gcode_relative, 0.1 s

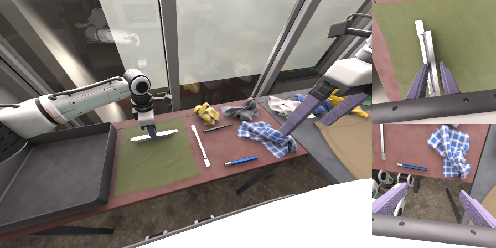R 277 -390 1024, 0 0 -100, 0 -100 0, 128. L 500 39 826, 0 0 -100, -100 0 0, 29. Base. Head -14 49. Camera 146 -19 1276, 64 -16 -75, -25 -97 0

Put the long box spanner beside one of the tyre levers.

T2 G91 G1 X0.0 Y0.0 Z0.0 A0.0 B0.0 C0.0 S35.9
